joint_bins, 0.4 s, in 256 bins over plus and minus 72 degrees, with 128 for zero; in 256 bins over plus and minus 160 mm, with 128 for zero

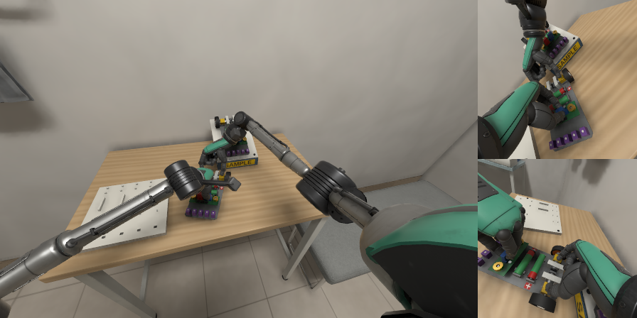R joints 60 24 -36 55 82 -83 -41, 580 -149 902, -29 17 -94, 51 86 0, 36, tips 15 12 124, 15 82 125, 6 43 75, -10 40 66, -21 39 59. L joints 63 16 -75 101 28 -75 53, 474 -101 908, 7 -2 -100, -89 44 -7, 0, tips 17 -39 124, 18 -57 125, 7 -45 63, -10 -43 56, -22 -42 51. Torso joints 280. Base. Head -24 34. Camera 115 -35 1346, 70 -34 -63, -41 -91 4

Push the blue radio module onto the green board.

127 129 128 130 128 128 129 94 128 128 128 128 128 128 128 128 128 128 128 128 128 128 128 130 128 130 130 130 125 128 0 125 128 128 128 128 128 128 128 128 128 128 128 128 128 128 128 128 128 128 128 128
